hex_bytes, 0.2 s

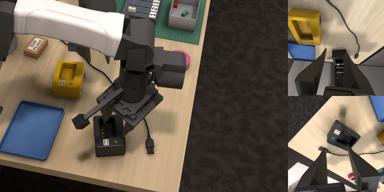R -11 816 581, -4 99 13, -77 -11 63, 51. L -59 817 780, 5 93 -37, 99 -11 -12, 44. Camera 923, 5 77 63, 100 -6 0

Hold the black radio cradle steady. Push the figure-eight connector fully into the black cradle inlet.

7717908167E77E463551E7A582F84E7B2765A8B738
